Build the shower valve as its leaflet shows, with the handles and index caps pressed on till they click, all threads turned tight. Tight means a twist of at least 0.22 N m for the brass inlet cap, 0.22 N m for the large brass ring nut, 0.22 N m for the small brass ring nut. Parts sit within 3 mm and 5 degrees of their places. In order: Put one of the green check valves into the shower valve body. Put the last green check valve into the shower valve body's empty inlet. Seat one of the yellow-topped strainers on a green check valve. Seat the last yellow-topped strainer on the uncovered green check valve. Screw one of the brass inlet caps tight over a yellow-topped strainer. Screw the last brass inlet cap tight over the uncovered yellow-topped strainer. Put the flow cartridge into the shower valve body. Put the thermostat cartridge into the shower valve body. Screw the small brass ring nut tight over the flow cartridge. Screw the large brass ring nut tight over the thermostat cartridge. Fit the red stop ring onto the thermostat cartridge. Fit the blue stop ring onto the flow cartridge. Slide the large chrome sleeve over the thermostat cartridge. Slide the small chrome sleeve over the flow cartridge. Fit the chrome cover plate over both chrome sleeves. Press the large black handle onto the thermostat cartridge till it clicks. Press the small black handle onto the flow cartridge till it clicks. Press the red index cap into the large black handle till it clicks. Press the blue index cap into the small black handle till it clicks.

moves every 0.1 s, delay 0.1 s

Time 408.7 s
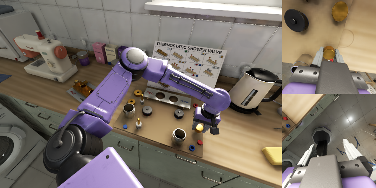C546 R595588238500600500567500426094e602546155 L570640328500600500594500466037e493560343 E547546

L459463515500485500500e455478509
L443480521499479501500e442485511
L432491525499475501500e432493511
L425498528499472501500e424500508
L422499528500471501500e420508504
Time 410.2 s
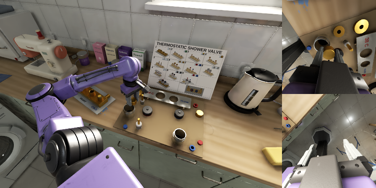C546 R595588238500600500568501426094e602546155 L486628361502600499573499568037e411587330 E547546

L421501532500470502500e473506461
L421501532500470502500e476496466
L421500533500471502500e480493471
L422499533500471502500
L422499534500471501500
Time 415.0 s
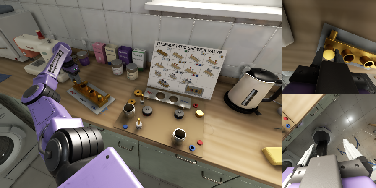C546 R595588238500600500568500426094e602546155 L394637411500600500582500443037e409586328 E547546

L500500499499577500500
L500500499500577500500
L500500499500577500500
L500500499500577500500
L500500499500577500500
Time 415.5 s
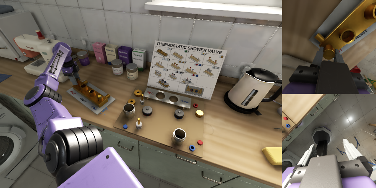C546 R595588238500600500567500426094e602546155 L394637411500600500485500401037e410588329 E547546

L500500500500577500500
L500500500500577501500e502504502
L500500500500576501500
L500500500500569500500
L500500500500529500500
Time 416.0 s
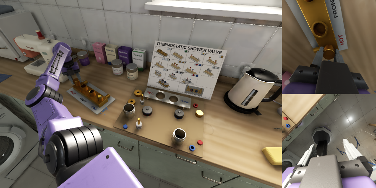C546 R595588238500600500568500426094e602546155 L394637411500600500404500470037e411589329 E547546

L500500500500483501510
L500500500500448501507e500501500
L500500500500433500500
L500500500500430500500
L500500499500429500500
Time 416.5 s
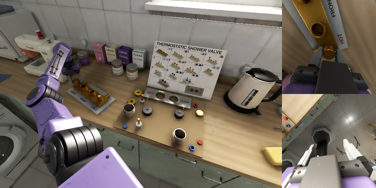C546 R595588238500600500568500426094e602546155 L394637411500600500410500457044e411589329 E547546

L500500500500429500500
L500500500500429500500
L500499500500429500500
L500499500500429500500e500499500
L500500499500429500500
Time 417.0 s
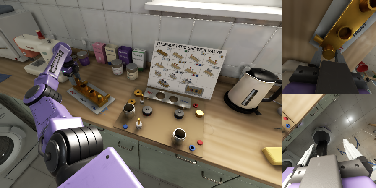C546 R595588238500600500567500426094e602546155 L394637411500600500491500400044e410587329 E547546

L500500499500429500500
L500500499500429500500
L500500500500429500500
L500500500500429500500
L500500500500429500500
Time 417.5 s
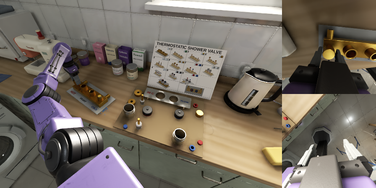C546 R595588238500600500568500426094e602546155 L394637411500600500581500441044e409586329 E547546

L501500500500429500500e500499499
L500499500500429500500
L500500500500429500500
L500499500500429500500
L500500500500429500500
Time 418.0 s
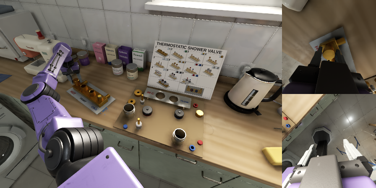C546 R595588238500600500567500426094e602546155 L394637411500600500592500540044e409585329 E547546

L501500500500429500500
L500500500501429500500
L500500499501433500500
L500500499500452500500e500503499
hold
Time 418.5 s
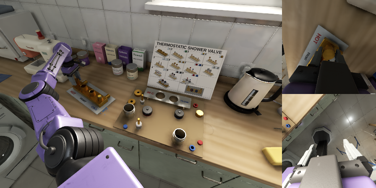C546 R595588238500600500568500426094e602546155 L394637411500600500514500599044e409583329 E547546

hold
L500500500500498500500
hold
L500499500
hold
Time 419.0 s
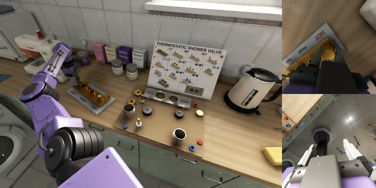C546 R595588238500600500568500426094e602546155 L394637411500600500491500600044e409584329 E547546

hold
L500500500500523500482
L500500500500546500500
L500500500500564500500
L500500500500570500500
L500500500500571500500
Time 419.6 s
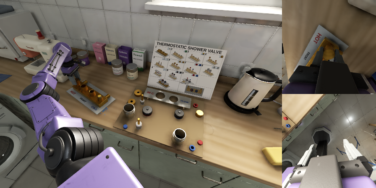C546 R595588238500600500568500426094e602546155 L394637411500600500531500595037e409584329 E547546

L500500500500571500500
L500500500500571500500
L500500500500571500500
L500500500500571500500e501505500
L500500500500571500500
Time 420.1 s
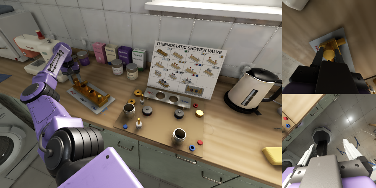C546 R595588238500600500568500426094e602546155 L394637411500600500597500522037e409585329 E547546

L500500500500571500500
L500500499500571500500
L500500499500571500500
L500500499499571500500
L500500499499571500500e503504502
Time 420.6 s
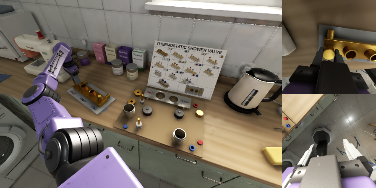C546 R595588238500600500567500426094e602546155 L394637411500600500569500428037e409586328 E547546

L500500499499571500500
L500500499499571500500
L500500499500571500500
L500500499500571500500
L500500499500572500500
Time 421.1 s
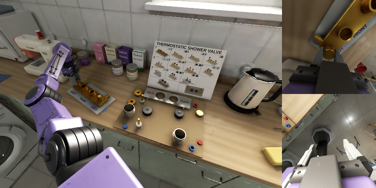C546 R595588238500600500568500426094e602546155 L394637411500600500474500404037e410588329 E547546

L500500499500572500500e502505501
L500500499500571500500
L500500499500571501500
L500500500500563501500
L500500499500525501500
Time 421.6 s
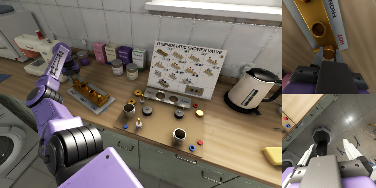C546 R595588238500600500568500426094e602546155 L394637411500600500404500474037e411589329 E547546

L500500499500481500510
L500500499500447501507e499500499
L500500500500433501500
L501499500500429500500
L500500500500429500500
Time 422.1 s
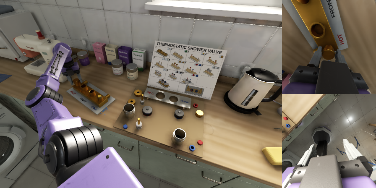C546 R595588238500600500567500426094e602546155 L394637411500600500410500457047e410589329 E547546

L500500500500429500500
L500500500500429500500e500499501
L500499500500429500500
L500499500500429500500
L500499500500429500500
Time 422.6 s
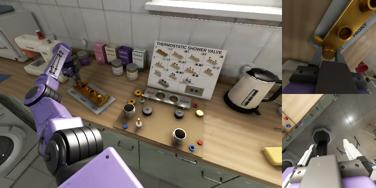C546 R595588238500600500567500426094e602546155 L394637411500600500491500400044e410588329 E547546

L500500500500429500500
L501500500500429500500
L500500500500429500500e500499500
L500500500500429500500
L500500500500429500500
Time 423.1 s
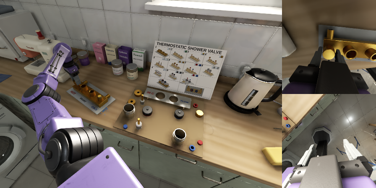C546 R595588238500600500568500426094e602546155 L394637411500600500581500441044e410586329 E547546

L500500500500429500500
L500500499500429500500
L500500499500429500500
L501499500500429500500
L501499500500429500500
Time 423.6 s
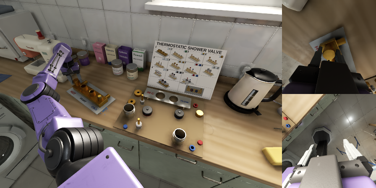C546 R595588238500600500567500426094e602546155 L394637411500600500592500540044e409585329 E547546

L500499500500429500500e501502500
L500500500501429500500
L500500500501433500500
L500500500500452500500
hold
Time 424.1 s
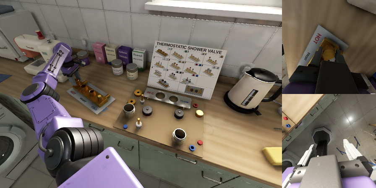C546 R595588238500600500568500426094e602546155 L394637411500600500514500599044e409585329 E547546

hold
hold
hold
L500500500500523500482
L500500500500546500500
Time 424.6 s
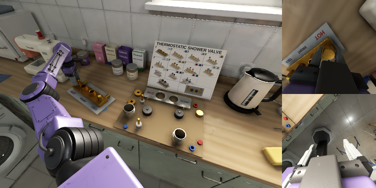C546 R595588238500600500568500426094e602546155 L394637411500600500491500600044e409584329 E547546

L500500500500564500500
L500500500500569500500
L500500500500571500500
L500500500500571500500
L500500500500571500500
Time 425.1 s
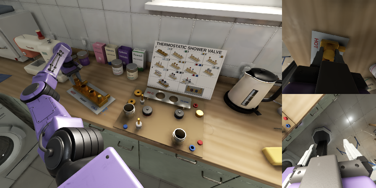C546 R595588238500600500568500426094e602546155 L394637411500600500566500575037e409585329 E547546

L500500500500571500500
L500500500500571500500e501505500
L500500500500571500500
L500500500500571500500
L500500500500571500500
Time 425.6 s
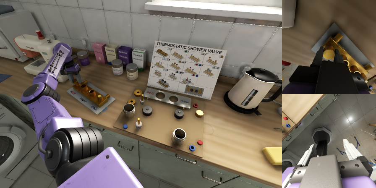C546 R595588238500600500568500426094e602546155 L394637411500600500598500481037e409586329 E547546

L500500500500571500500
L500500500500571500500
L500500500500571500500e502506501
L500500499500571500500
L500500499500571500500
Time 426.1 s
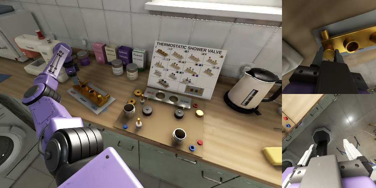C546 R595588238500600500568500426094e602546155 L394637411500600500534500406037e410587329 E547546

L500500499499571500500
L500500499500571500500
L500500499500571500500
L500500499500571500500
L500500499500571500500e502505501
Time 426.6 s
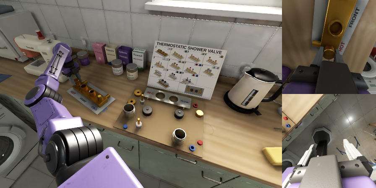C546 R595588238500600500568500426094e602546155 L394637411500600500437500422037e410588329 E547546

L500500499500571500500
L500500499500564500500
L500500499500526500500
L500500499500481500510
L500500499500447500507
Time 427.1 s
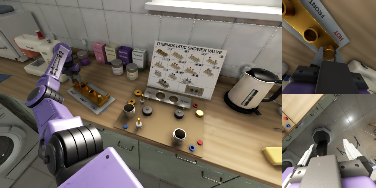C546 R595588238500600500567500426094e602546155 L394638411500600500400500502037e411589329 E547546

L500500500500433500500e500499500
L500500500500429500500
L501500500500429500500
L501500500500429500500
L500500500500429500500
